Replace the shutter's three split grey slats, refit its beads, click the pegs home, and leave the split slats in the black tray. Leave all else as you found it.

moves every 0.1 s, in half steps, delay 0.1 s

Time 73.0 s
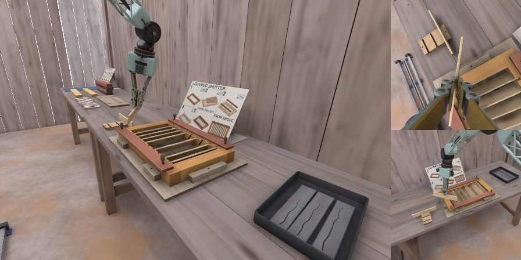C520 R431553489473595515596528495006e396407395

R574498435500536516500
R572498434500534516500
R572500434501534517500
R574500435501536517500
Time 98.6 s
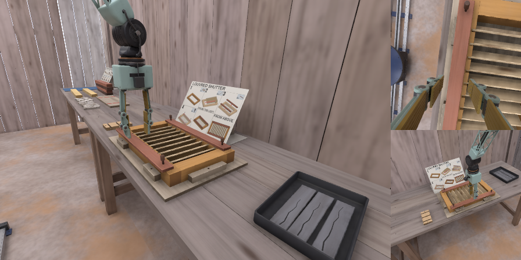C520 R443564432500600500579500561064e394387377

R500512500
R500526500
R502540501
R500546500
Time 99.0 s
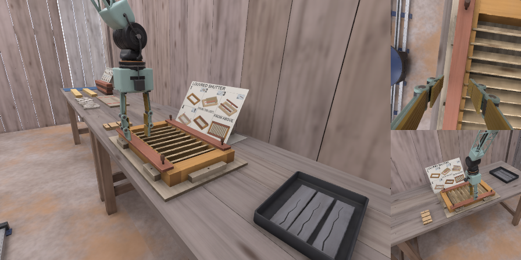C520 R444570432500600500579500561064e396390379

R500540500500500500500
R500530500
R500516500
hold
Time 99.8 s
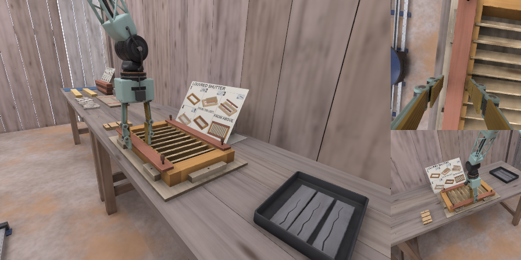C520 R443576432500600500579500561060e398394382

R500500500500500500460
R500500500500500500460
R500500500500500500490
R500500500500500500490
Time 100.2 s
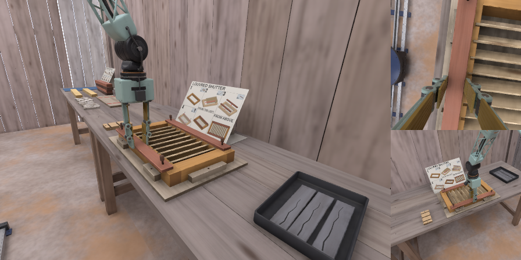C520 R443576432500600500579500561043e398394382

R500500500500500500490
hold
hold
hold
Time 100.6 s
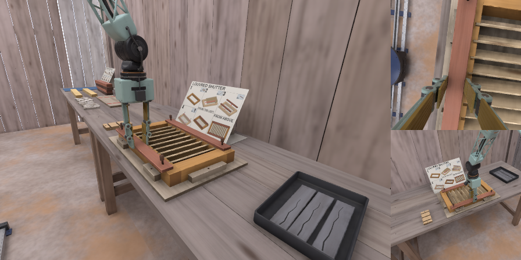C520 R443576432500600500579500561043e398394382

hold
hold
hold
hold
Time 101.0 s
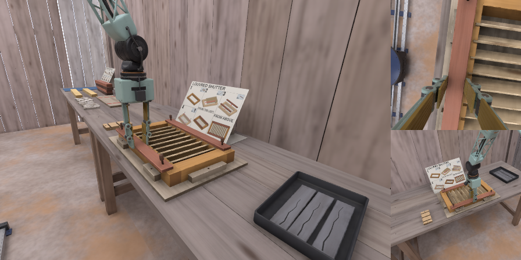C520 R443576432500600500579500561043e398394382

hold
R505500503
R509500508
R511500509
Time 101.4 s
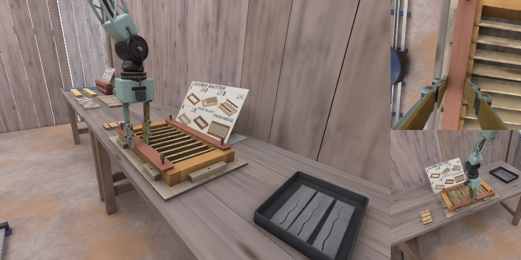C520 R444576433500600500579500561043e398395382

R513498510
R513498510
R509500508
R505500503
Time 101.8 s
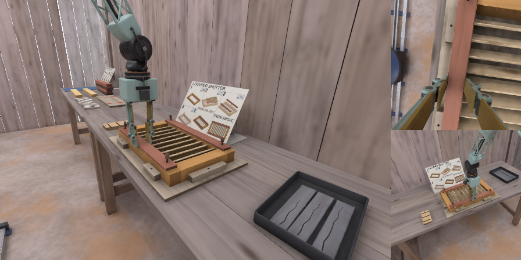C520 R447576435499600500579501561043e399396383

R502500501501500498518
hold
hold
hold
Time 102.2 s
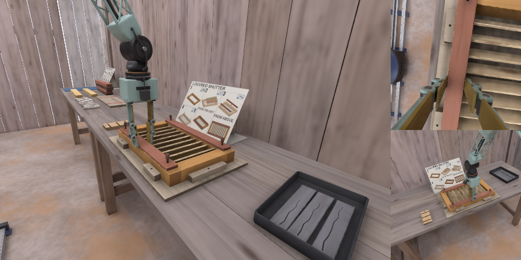C520 R447576435500600500579500561059e399396383

hold
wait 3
R500486500
R502468497
R511442486
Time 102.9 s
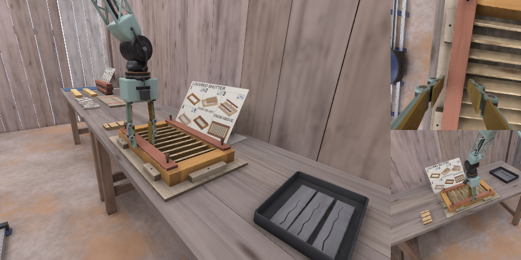C520 R447574435500600500579500561061e398394382

R522428471
R539436451
R553456434499500502460
R563482421499500502460
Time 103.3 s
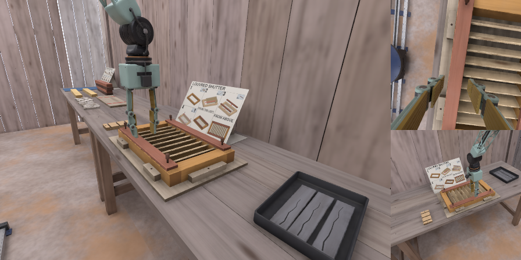C520 R453561427501600501579499561061e399386371

R565494418499500502460
R565500418
R565502418497500498460
R561500420497500498463
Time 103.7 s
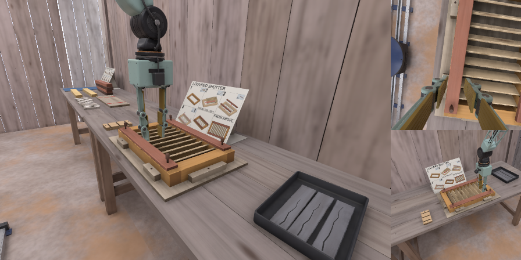C520 R466559410499600501579500561030e407385360

R557502427
R543510447
R527516467
R510524487
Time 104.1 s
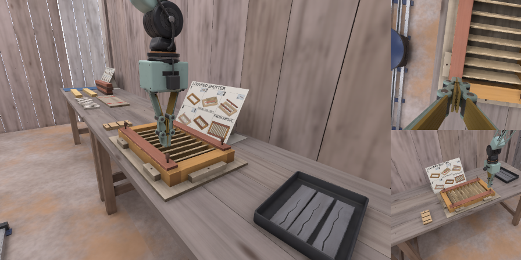C520 R477561396499600501579500561000e414387353

R503526495
R500520500
hold
hold
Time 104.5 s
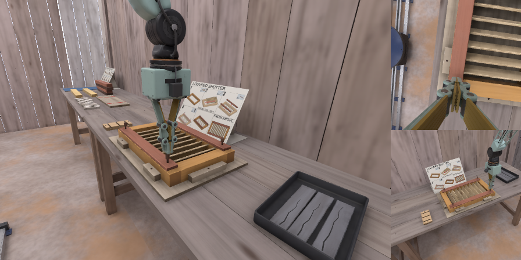C520 R478565395500600500579500561000e415389355

hold
R500502500
R500506500
R500510500
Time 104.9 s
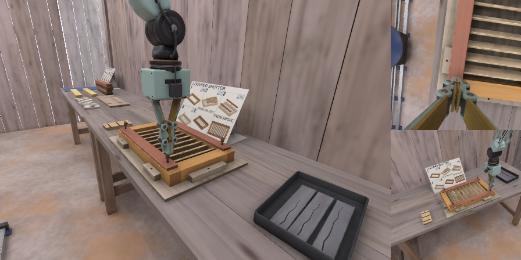C520 R478565395500600500579500561000e415389355

R498512499
R498512499
R498512499
R498514499
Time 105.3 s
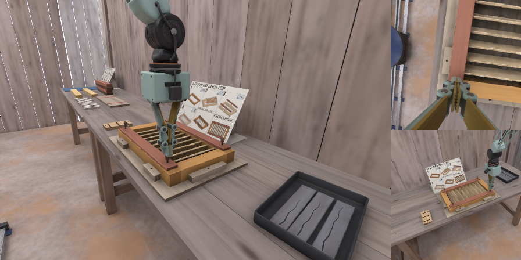C520 R478567395500600500579500561000e416390355

R498516499
R500520500
R500522500
R500520500
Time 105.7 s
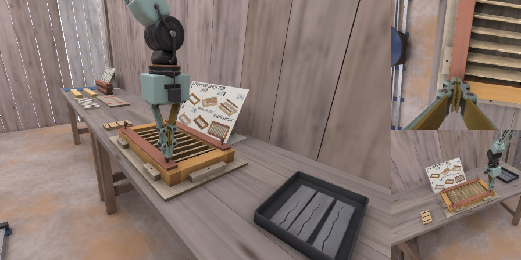C520 R477570395500600500579500561000e417391356

R498518499
R498518499
hold
hold
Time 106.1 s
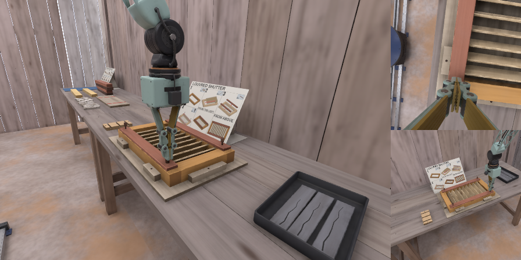C520 R478570395501600500579500561000e417392356

hold
R500500500
R504480505
R527452521
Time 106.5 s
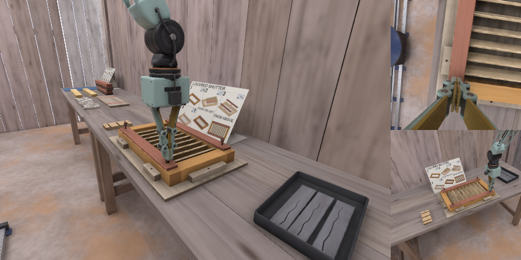C520 R478569395500600500579500561000e417391356

R553436541
R575456558
R587482568
R593498574
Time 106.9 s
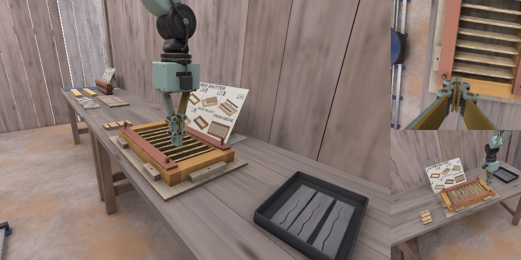C520 R489559404500600500579501561000e419395358

R593502574
R593502574
R595504575
R595502575
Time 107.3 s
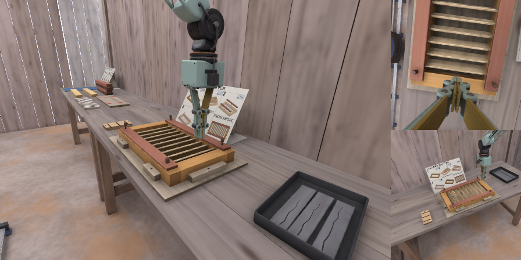C520 R509559419498600498579503561000e429413366

R591504570
R571510556
R549518539
R524526522
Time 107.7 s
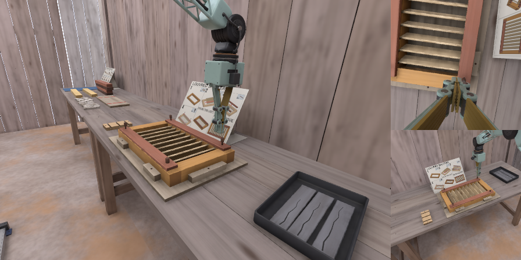C520 R525560432498600498579503561000e437433372

R509530508
R501522503
hold
hold
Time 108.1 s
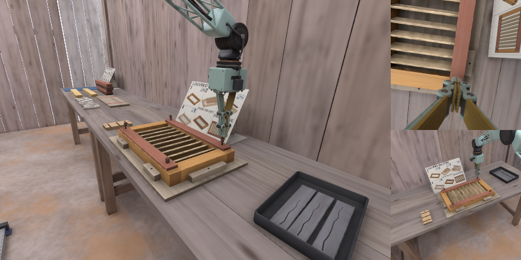C520 R528565434499600499579501561000e438435373

hold
hold
R500504500
R500508500
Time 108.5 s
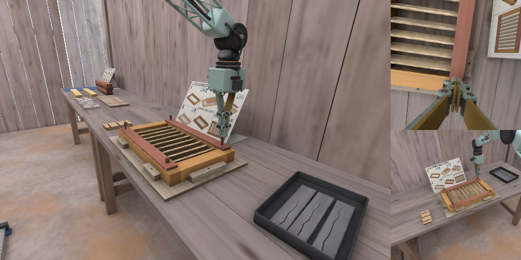C520 R527565434500600500579500561000e437435373

R500512500
R500512500
R502512501
R502516501
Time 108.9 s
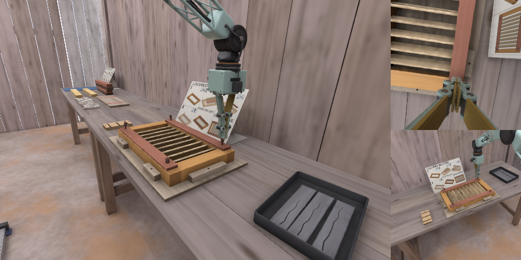C520 R528566434500600500579500561000e438436373

R502518501
R500518500
R500522500
R498526499
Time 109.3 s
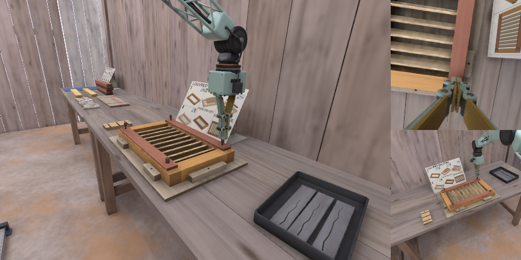C520 R528568434500600500579500561000e438437373

R498526499
R499526497
R499520497
R499522497
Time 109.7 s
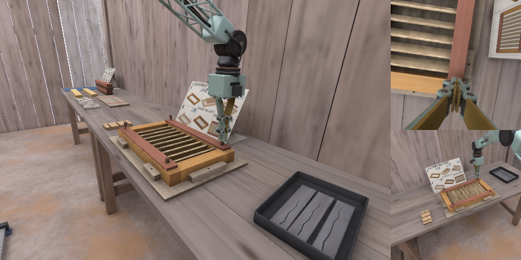C520 R528570434500600500579500561000e438438373

hold
hold
hold
R498506496
R495486501
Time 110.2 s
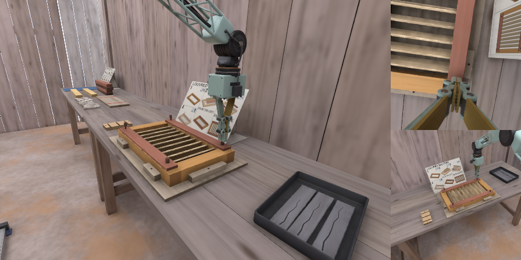C520 R528570434500600500579500561000e438438373

R477456523
R460434551
R442448575
R434478587
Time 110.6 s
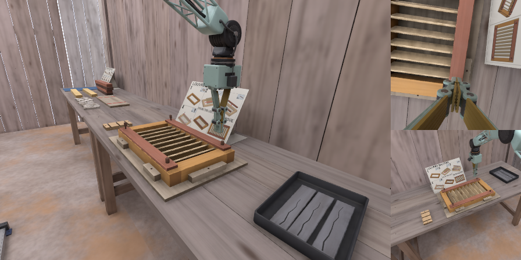C520 R520560443500600500579499561000e432431378

R427496591
R426498593
R426500593
R429502592
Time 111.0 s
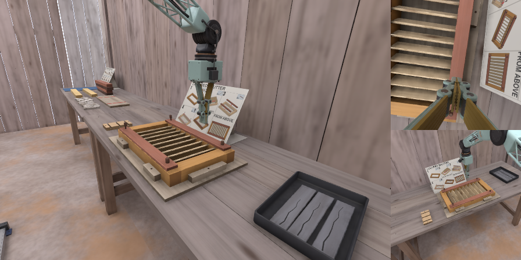C520 R505559463500600499579500561000e423432389

R429500592
R427500591
R427502591
R429502592
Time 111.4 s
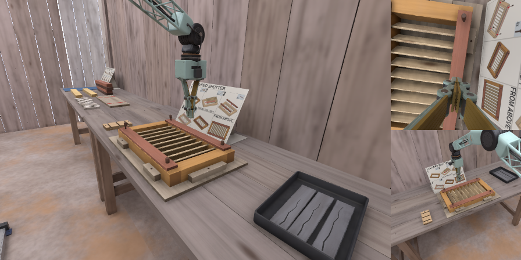C520 R490559483500600499579500561000e414437400

R429502592
R427500591
R428502590
R432504587
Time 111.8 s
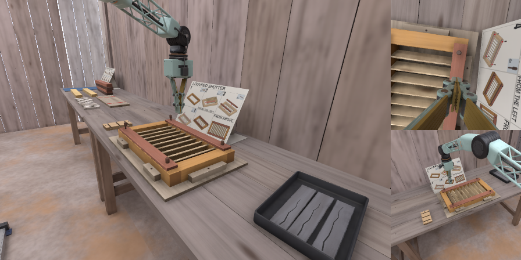C520 R475559502500600499579500561000e406445412

R446510568
R465516547
R485524521
R495530509
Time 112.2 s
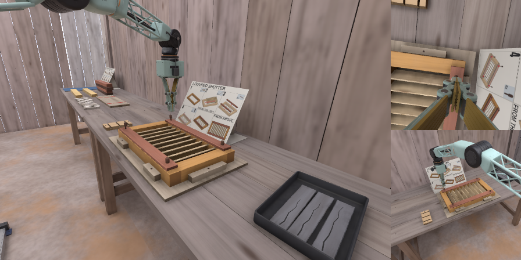C520 R467562513500600499579500561000e401453418

R500520500
hold
hold
hold
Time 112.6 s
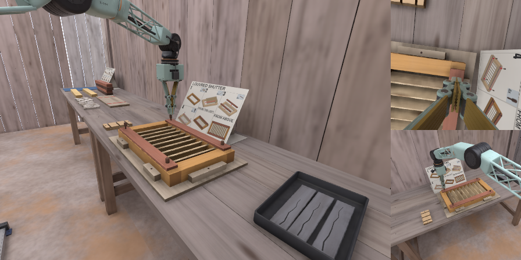C520 R466565513500600500579500561000e401454418

hold
R500504500
R498510499
R500514500
R499512502
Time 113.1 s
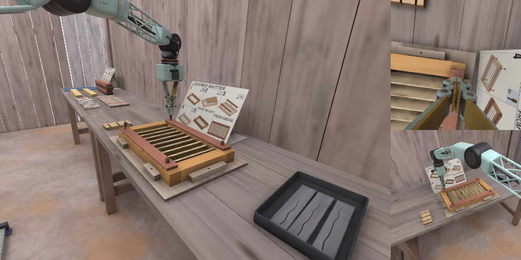C520 R466566513500600500579500561000e402454418

R501510503
R502512501
R502516501
R500518500
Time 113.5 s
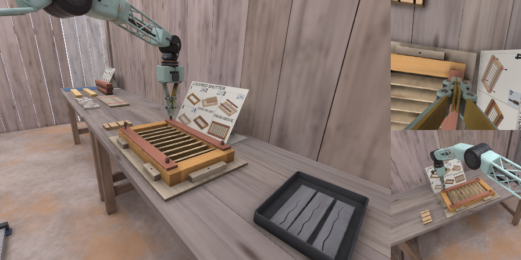C520 R467567513500600500579500561000e402456418

R500522500
R500524500
R500526500
R498522499
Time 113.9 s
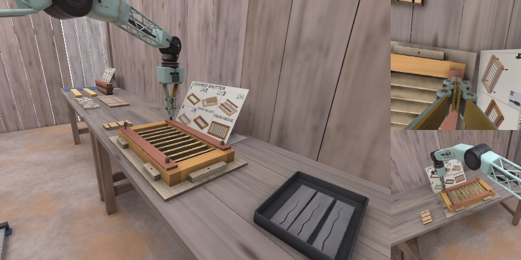C520 R467570513500600500579500561000e402457419

R498518499
R498522499
hold
hold
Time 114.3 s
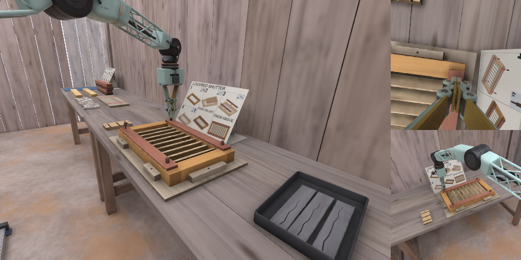C520 R467570513500600500579500561000e402457419

hold
R498508499
R493492496
R480464483
R462438470
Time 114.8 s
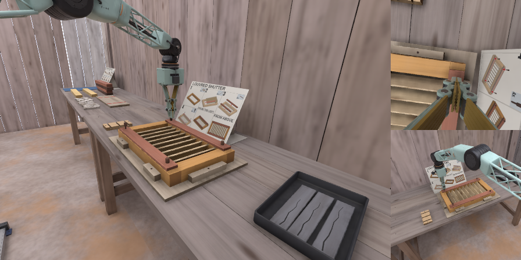C520 R466569513500600500579500561000e401452418

R445442456
R433468448
R424488441
R420490436
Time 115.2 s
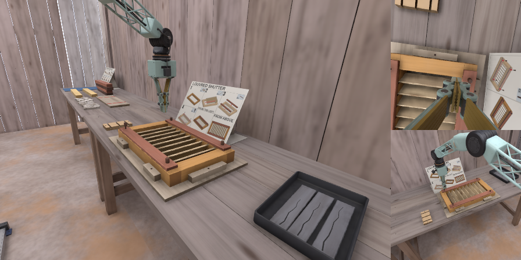C520 R452560502501600501579499561000e393425411

R418494435
R417500436
R417500436
R420498436
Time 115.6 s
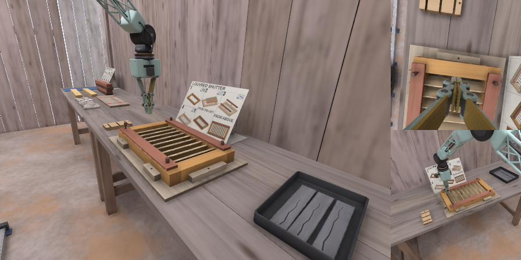C520 R436560490501600502579498561000e383406404

R421500437
R424502441
R441508455
R463514473
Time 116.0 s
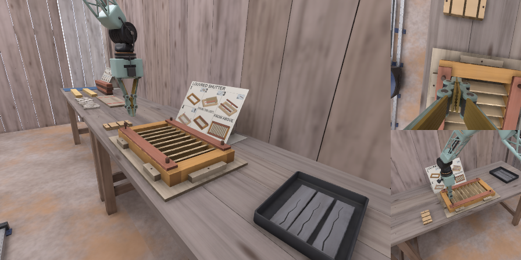C520 R420560477502600502579498561000e375395399

R484524488
R495528497
R500520500
hold
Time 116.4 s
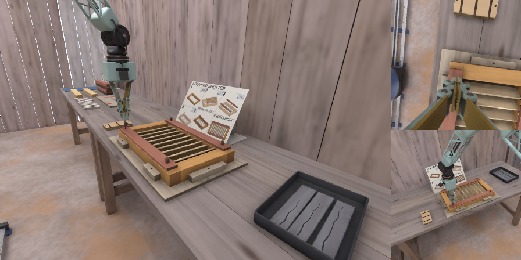C520 R416564474500600500579500561000e375397401

R502500501
hold
hold
hold
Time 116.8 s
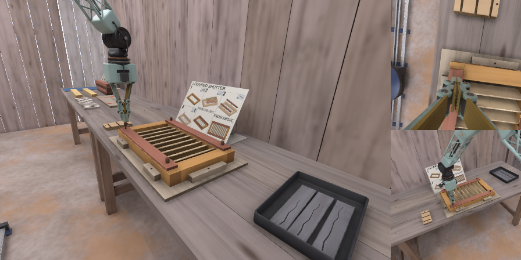C520 R417565475500600500579500561000e376397401

R500502500
R500506500
R502510501
R502510501
R500510500
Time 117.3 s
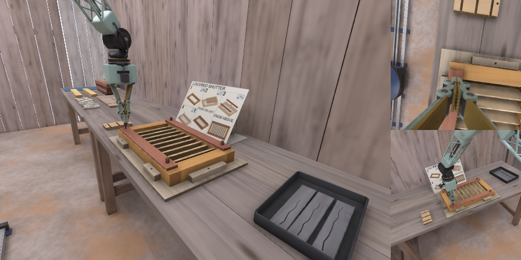C520 R417566475500600500579500561000e376398402

R498510499
R498512499
R498512499
R497516498
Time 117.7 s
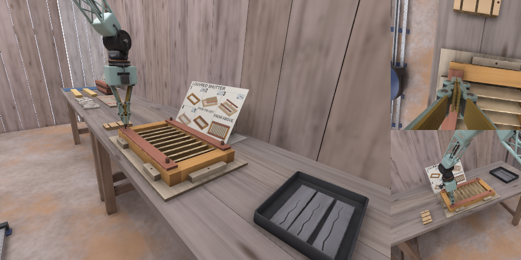C520 R417567475500600500579500561000e376399402

R498518499
R498520499
R501520498
R499516497
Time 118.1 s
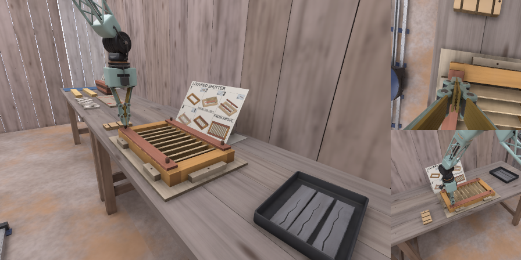C520 R416570475500600500579500561000e377400403

R498516499
R498518499
hold
hold
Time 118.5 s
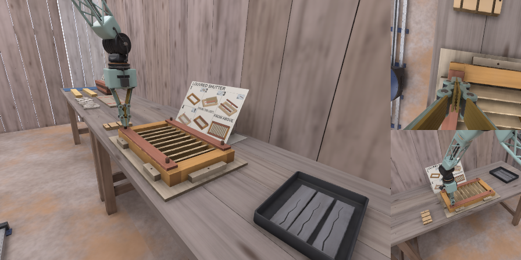C520 R416570475500600500579500561000e377400403

hold
R498502499
R498482496
R491448483
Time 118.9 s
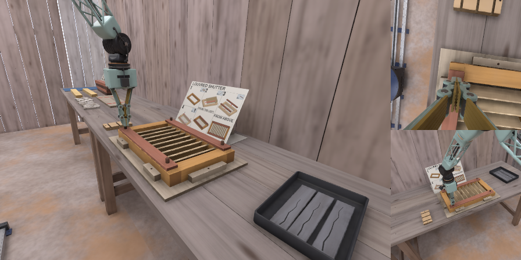C520 R416569474500600500579500561000e376399402

R483418466500500500540
R471412448500500500540
R463420434499500502540
R461426428499500502540
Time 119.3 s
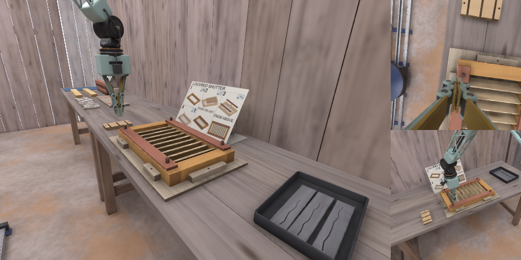C520 R411552464501600501579499561008e370384391

R464430432496500502540
R471446448496500502540
R481466465496500502540
R490484482493500503529
